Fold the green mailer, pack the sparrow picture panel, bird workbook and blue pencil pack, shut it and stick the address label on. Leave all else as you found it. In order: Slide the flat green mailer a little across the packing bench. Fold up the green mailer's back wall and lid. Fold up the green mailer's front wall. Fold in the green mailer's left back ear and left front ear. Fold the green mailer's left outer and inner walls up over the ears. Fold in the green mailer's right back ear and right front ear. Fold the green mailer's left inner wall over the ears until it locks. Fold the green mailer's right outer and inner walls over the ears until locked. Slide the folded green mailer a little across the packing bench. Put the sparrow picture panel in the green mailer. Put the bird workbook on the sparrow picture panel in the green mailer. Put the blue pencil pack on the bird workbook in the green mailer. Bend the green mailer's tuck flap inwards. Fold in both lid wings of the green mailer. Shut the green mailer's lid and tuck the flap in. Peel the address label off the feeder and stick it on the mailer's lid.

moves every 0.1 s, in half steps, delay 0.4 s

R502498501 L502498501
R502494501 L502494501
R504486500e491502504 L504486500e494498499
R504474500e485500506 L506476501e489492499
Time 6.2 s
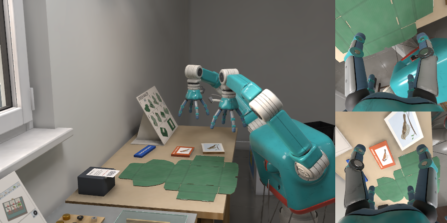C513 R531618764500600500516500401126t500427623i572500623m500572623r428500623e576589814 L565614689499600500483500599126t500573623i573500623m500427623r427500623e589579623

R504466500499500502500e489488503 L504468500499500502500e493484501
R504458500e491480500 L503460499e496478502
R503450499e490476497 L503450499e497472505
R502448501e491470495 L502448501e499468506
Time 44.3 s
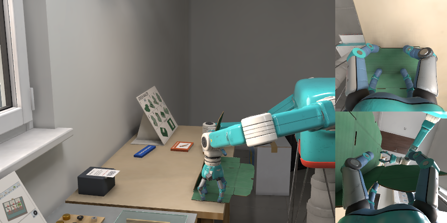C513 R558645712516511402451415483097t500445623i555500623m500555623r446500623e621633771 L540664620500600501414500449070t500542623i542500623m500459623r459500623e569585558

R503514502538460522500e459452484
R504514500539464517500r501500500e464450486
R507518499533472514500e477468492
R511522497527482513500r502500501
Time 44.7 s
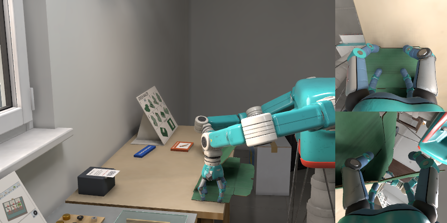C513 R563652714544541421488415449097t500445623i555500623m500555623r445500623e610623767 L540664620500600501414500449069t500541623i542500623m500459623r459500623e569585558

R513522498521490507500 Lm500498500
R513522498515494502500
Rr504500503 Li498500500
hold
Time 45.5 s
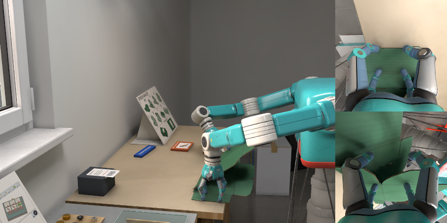C513 R563655715549576456527439425097t500445623i555500623m500556623r443500621e603612767 L540664620499600501414500448070t500541623i542500623m500459623r458500623e569585558

Rr506500503
Lt500502500i499500501m500497501r497500501
R508516498496506479500r506500502 Lt500504500i502500501m500493501r494500501
R504510498482514467500r506500502 Li503500501r493500501
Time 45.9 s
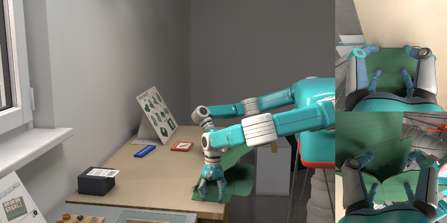C513 R563654715548576456527439425097t500445623i555500623m500556623r443500623e603612767 L540664620499600501414500449070t500541623i542500623m500459623r458500623e569585558

R504506498471524465500r507500502 Li504500500m500492500r492500500
R503502495465536469500 Lm500492500
R501494494461544467500 Li505500500m500492500r491500501
R492484493460548466500 Lr491500501
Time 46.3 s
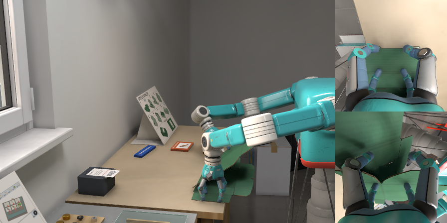C513 R563654715549573453524436427097t500445623i555500623m500555623r444500623e604612767 L540664620499600500414500449072t500543623i542500623m500458623r458500623e569585558

R485474494462552462500r503500500 Li506500501
R482468495463556456500r502500499e553548523 Li507500501
R478464494466558451500r501500499e560546525 Lm500497500r491500501
R469462494472556447500r500500499e557540521 Li508500500m500498500r491500500
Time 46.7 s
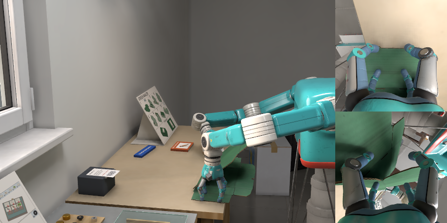C513 R563653714547546425493417445097t500445623i555500623m500555623r447500625e608620768 L540664620500600501414500448077t500545623i542500623m500454623r456500623e569585558

R461462496480550445500r499500499 Li508500500m500499500
R457466499485542445500r498500499 Li508500500m500501500
R453470501488534447500 Li507500500
R454476504491526451500r498500499 Lm500502500
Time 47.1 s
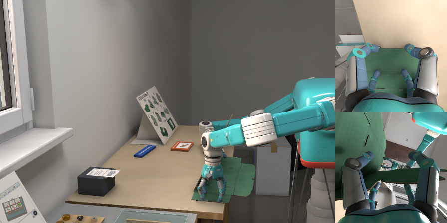C513 R558646712518511402450415481097t500445623i555500623m500555623r449500624e619630772 L540664620499600501414500448081t500545623i543500623m500451623r455500623e569585558

R451486505490522453500r498500500 Li505500501m500503501
R445494508486522451500 Li502500501m500504501r495500501
R447500516485522453500e487488499 L503502499t500498499i497500500r500500501
R454506529489522459500 L503490502t500494499i489500499m500510500r509500500
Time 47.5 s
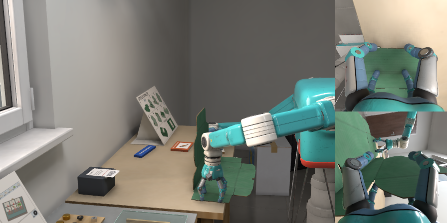C513 R548639712487499401419442512097t500445623i555500623m500555623r447500623e626634775 L540664620499600501414500448082t500545623i547500623m500450623r453500623e569585558

R466506543494524467500 L505478512t500489498i482500498m500517498r517500498
R481502554500526472500 L507470525t500503501i498500500m500500499r501500500
R500498573514532480500 L512468548t500506501m500495500
R515496587526536487500 L516468573
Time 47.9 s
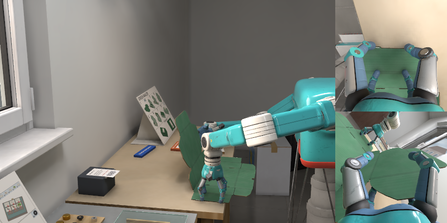C513 R536638715469497405408477531097t500445623i555500623m500555623r445500623e623632775 L540664620500600501415500448080t500545623i550500624m500451623r452500623e569585558

R517496567522526494500e550462565 L513476562i504500500r496500500
R510496527510510499500e520478530 L507490525
R502496501503502499500
hold
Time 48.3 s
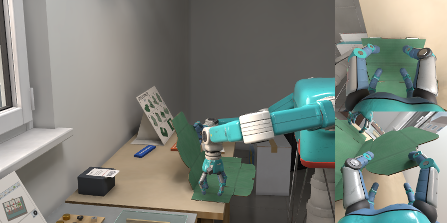C513 R530639727450507414413495550097t500445623i555500623m500555623r445500623e628629783 L542659626500600500414500448072t500543623i542500623m500458623r458500623e567583561

R503496502t500502500i499500500m500498500r501500500 L501498503
R530494503518484508500t500505500i496500500m500494500r505500500 L501500539
R568492506543464517500t500505500 L502502591500502500500e472510581
R587490508556452523500i495500500m500494500r505500500 L502502609e473510597
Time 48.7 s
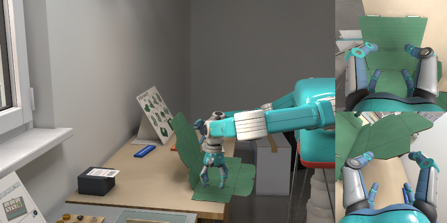C513 R532639736441517421420493559097t500445623i555500623m500555623r445500623e635624791 L543657634500600500414500448078t500545623i545500623m500454623r454500623e564583567

R590492503559448522500t500502500i496500500r504500500 L500504597500502500500
R584492495561448523500 L499510571
R575494490561448523500t500502500i498500500 L497512549
R565496482561448523500i495500500m500494500r505500500 L496514535
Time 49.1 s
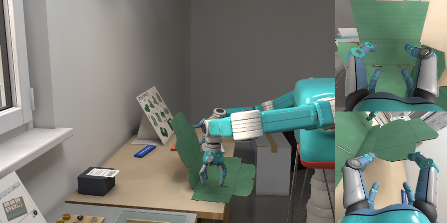C513 R539638737450526418414479546089t500449623i552500623m500551623r448500623e637619795 L543657643500600500414500449078t500545623i546500623m500454623r454500623e561585576

R557498473559448526500t500499500i499500500m500500501r501500500 L497518526
R552504456558448528500t500501500m500501500 L499522518
R551512442556448527500 L500524512
R550516427555448529500 L499518506
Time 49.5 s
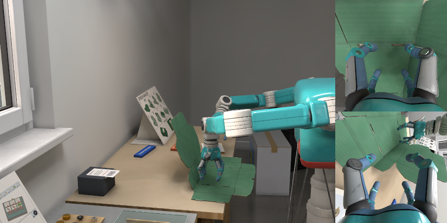C513 R558638736475557422411454495084t500451623i549500623m500548623r452500623e639606802 L543659660500600500414500450078t500545623i546500623m500454623r454500623e559588592

R548520419555448529500r499500500
R546522416555448529500 L504508498
R546524416555448529500 L505508496498496499500r497500501
R546522418551444527500 L506508494498492499500
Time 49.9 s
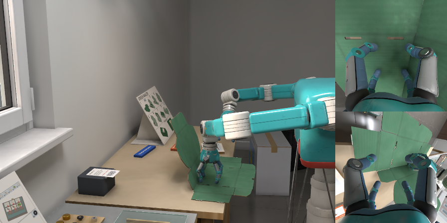C513 R570640728487584447434452442082t500452623i547500623m500547623r453500623e633597802 L542664665500600500414500449078t500545623i546500623m500454623r455500623e559591597

R548522419550440526500 L506508494498492499500i499500501r497500501
R548522419546438524500 L506508494498492499500r497500501
R548524419545438521500 L504508493498492499500m500499501
R541528436541444521500 L504508493
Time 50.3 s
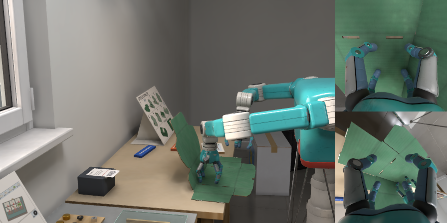C513 R580646710482596479474475407082t500452623i547500623m500548623r453500623e614596789 L542664665500600501414500449078t500546623i546500623m500454623r456500623e559592597

R531534458537450521500
R521544480526468519500
R514556492512488516500 Li502500501
R508544498503498511500
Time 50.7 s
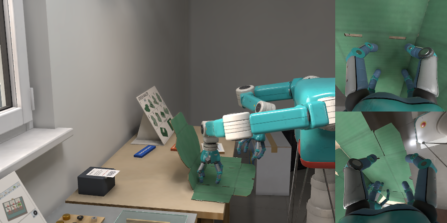C513 R590651693469595504522511403082t500452623i547500623m500548623r453500623e596596762 L543664665500600501417500444078t500546623i545500623m500454623r454500623e559592596

hold
Li503500500
R500498500 Lm500500499r500500501
Li504500500
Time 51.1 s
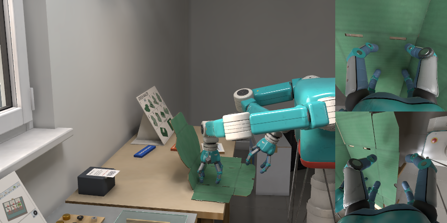C513 R595661687453588512542534416082t500452623i547500623m500548623r453500623e592599745 L543664665500600501417500444078t500546623i544500623m500454623r453500623e559592596

Lr501500500
Li504500500
R500498500
hold
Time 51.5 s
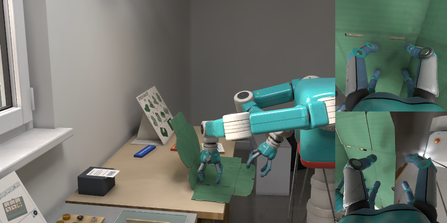C513 R595663687451586512541535416082t500452623i547500623m500548623r453500623e592600744 L543664665500600501417500444078t500546623i544500623m500454623r453500623e559592596

Lm500500501
R500498500 Li505500501
hold
R498502499
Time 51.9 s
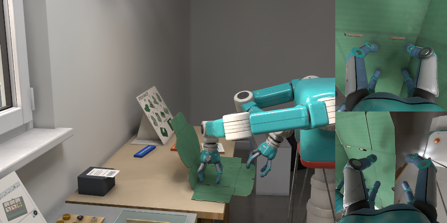C513 R595664687451586512541535416082t500452623i547500623m500548623r453500623e592600744 L543664665500600501417500444078t500546623i545500623m500454623r454500623e559592596

R491516500502500504500 Lr501500501
R482526499503500506500
R476518502
R474502506499500502500 Lr502500501
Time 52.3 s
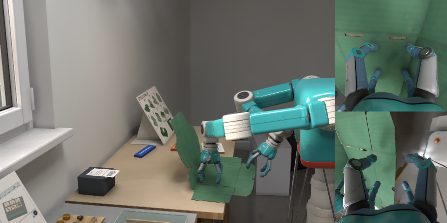C513 R595664687451587512541535416082t500452623i547500623m500548623r453500623e592600745 L543664665500600501417500444078t500546623i545500623m500454623r454500623e559592596

R475488507
R482478504
R485470503499500497500e495470509 Li505500500
R484466505498500495500
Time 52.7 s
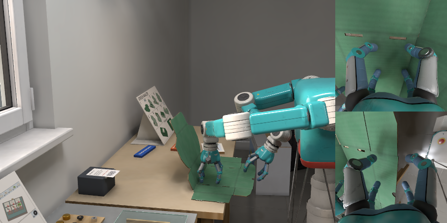C513 R591668687449585514540538416082t500452623i547500623m500548623r453500623e592602744 L543664665500600501417500444078t500546623i545500623m500454623r454500623e559592596

R478464506499500490500 Lm500499500r502500500
R471462507495500484500m500498501
R465464505493502475500m500497501 Lm500499500
R461468508493502468500i497500500m500496500 Li503500501
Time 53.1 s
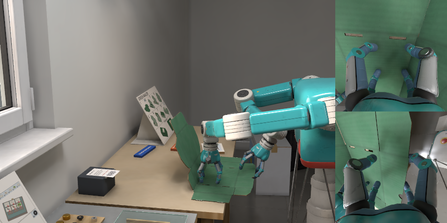C513 R587664689450585513540537416083t500452623i549500623m500549623r453500623e592597747 L543664665500600501417500444078t500546623i546500623m500454623r454500624e559592596

R458474509491500467500m500495500 Lm500498500
R457480508490502469500i496500500m500494500
R457484508491502474500 Li502500500m500498500
R457488508493502480500m500494500 Lm500499500
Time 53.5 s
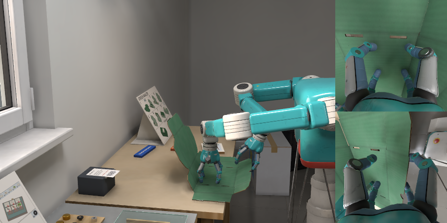C513 R582658690461592511545529415085t500452623i550500623m500551623r452500623e592591753 L543664665500600501418500443077t500546623i547500623m500456623r455500623e559592596

R458494509495502488500 Lm500500501r501500500
R457500510498502495500m500494500 Lm500501500
R460504510
R466508508
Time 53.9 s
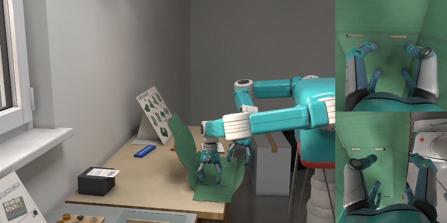C513 R574654692484599505550512414084t500452623i548500623m500550623r452500623e594587760 L543664665500600501418500443078t500546623i546500623m500454623r455500623e559592596

R473512508m500493500 Li502500501
R480512507
R490510506i500500499
R501504503i501500500
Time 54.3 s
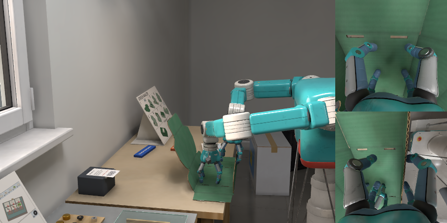C513 R566654694490599502551507414083t500452623i547500623m500549623r452500623e594588760 L543664665500600501418500443078t500546623i546500623m500454623r454500623e559592596

R517494498
R531488494 Lr501500501
R539488492i501500500
R542494491499500497500 Lm500501501
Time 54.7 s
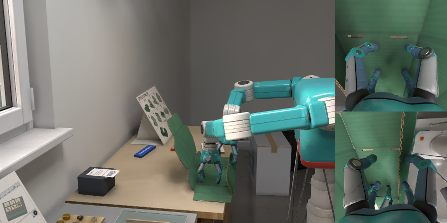C513 R562655695490599502550507414083t500452623i546500623m500548623r452500623e594589760 L543664665500600501418500443078t500546623i546500623m500454623r454500623e559592596

R534502492498500487500 Lm500500501
R522506494496500482500m500497500
R509504496m500498500 L505510496
R503500499m500499500 Li502500500m500499500
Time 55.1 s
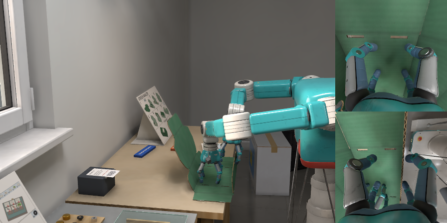C513 R568654693490599502550507414081t500452623i547500623m500546623r452500623e594588760 L543664665500600500418500443078t500546623i546500623m500454623r454500623e559592596

Rm500501500
Li501500500
R495500502t500495500i505500500m500508500r495500500
R474510501499494497500t500486500i514500500m500518500r486500500
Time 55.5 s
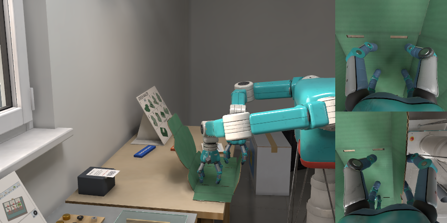C513 R573655692498600500551501414078t500452623i548500623m500544623r452500623e594590760 L543664665500600501418500443078t500546623i546500623m500455623r454500623e559592596

R462522502500488496500t500479500i521500500m500529498r479500500
R474532501499492497500t500483501i520500500m500530496r479500500
R493538501t500490500i514500499m500524494
R502536501t500494499i508500499m500506499 Lm500499500
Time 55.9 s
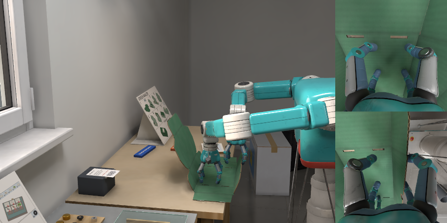C513 R573655692498600500551501414081t500452623i548500623m500546623r452500623e594590760 L543664665500600501418500443078t500546623i546500623m500454623r454500623e559592596

R505532498t500497499m500496502
R505528498m500491504
R504522500i499500501m500492503 L505506496
R502520501i498500501m500495500r501500500e500504496 L507494495
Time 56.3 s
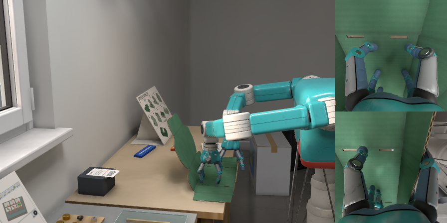C513 R568662693500600500555500417126t500430624i573500623m500581620r428500623e594594758 L543664665500600501418500443078t500546623i546500623m500454623r454500623e559592596

R502522501i497500501m500498498 L512476495r501500500
Rm500499496r502500500 L513454498i499500500
Ri498500500 L514450499i499500500m500501500
Rt500503502m500502497 L508470498
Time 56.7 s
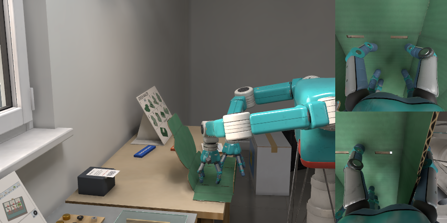C513 R569667692499600500556500417126t500426622i576500622m500573624r426500623e594597758 L543664665500600501418500443078t500546623i546500623m500454623r454500623e559592596

Rt500504502i499500500m500503499r503500501 L501490498500500500500r499500500
Rm500503500
Rt500505502
Rm500502501r503500502
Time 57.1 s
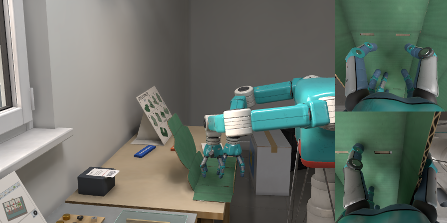C513 R569667692497600501555503416126t500425622i573500623m500569622r426500622e594596757 L546656664500600500417500444078t500546623i546500623m500454623r455500623e559587594

Rm500501501r504500502
Rt500506503 L497500501
Rm500499501r504500502
Rt500507503m500498502 L497502501
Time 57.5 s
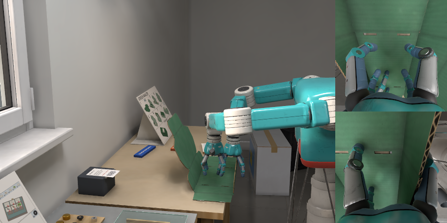C513 R569667692496600501555503417126t500425622i573500623m500573621r426500622e594596757 L546655663500600500417500444078t500546623i546500623m500454623r454500623e559587593

Rr505500503
Rt500507503
Rt500508503m500498501 Lt500502500i502500500m500498500r498500500
L496480491500490500500t500510500i510500500m500490500r490500500
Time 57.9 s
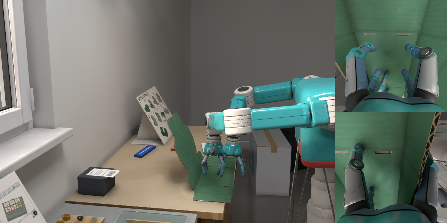C513 R569667692496600501555503417126t500425623i573500623m500574622r426500622e594596757 L546655664500600500417500443078t500546623i546500623m500455623r454500623e559587594

Rr505500502 L491456479500476500500t500518500i518500500m500481500r482500500e500468475
Rt500508503i500500501r506500502 L488442472500468500500t500525500i524500500m500475500r475500500
Rt500509503 L487440470500468500500r481500499
L488458440501470498500t500510499
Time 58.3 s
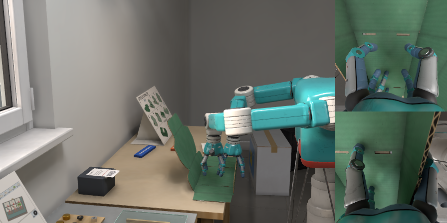C513 R569667692496600501555503417126t500426623i573500623m500573623r426500623e594596757 L546656664500600500417500444078t500546623i546500623m500454623r454500623e559587594

Rr506500502 L487480401505472496500
Ri499500500m500499500 L480496385509472496500
L470498395509472496500e534490407
Rt500510503 L455504417509476496500
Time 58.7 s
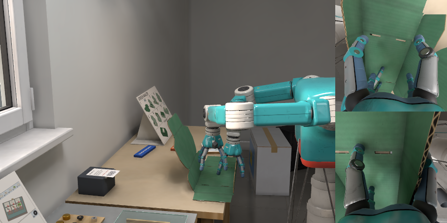C513 R568667692496600501555503417126t500426623i573500623m500573624r427500623e594596757 L544645658499600500431500427126t500571624i570500624m500430624r430500624e559580588

R502520504m500501499 L441514434511480497500t500499500
Rr507500502 L443540458512486495500
Rt500510503i500500499 L452564487511492497500
L473564524504502500500
